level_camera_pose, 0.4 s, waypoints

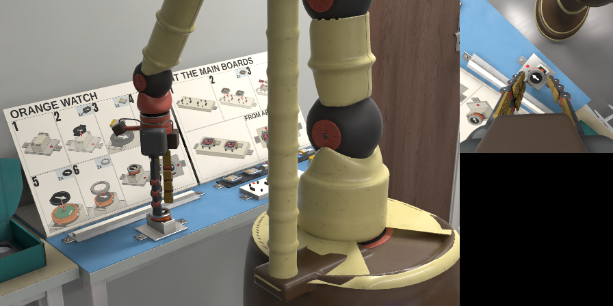R -168 647 1405, -1 100 1, -10 1 -100, 53. Camera 721, -1 36 93, 100 2 0
R458662601499600501490501400053

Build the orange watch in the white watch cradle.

R464649596500600501490501400080
